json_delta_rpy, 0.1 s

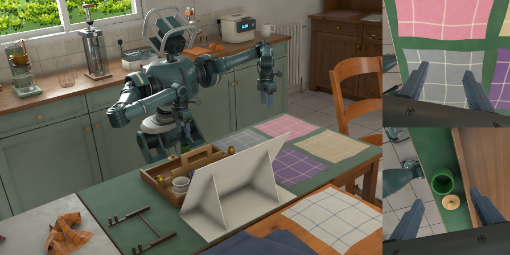R 309 -127 129, 0 0 -100, 100 -5 0, 71. L 418 299 179, -1 0 -100, 97 -23 -1, 54. Base. Camera 1778 -970 901, -78 47 -41, 55 83 -9

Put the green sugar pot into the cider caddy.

{"right": {"position": {"x": -1.7, "y": 1.2, "z": -8.5}, "grip": 0.62}}
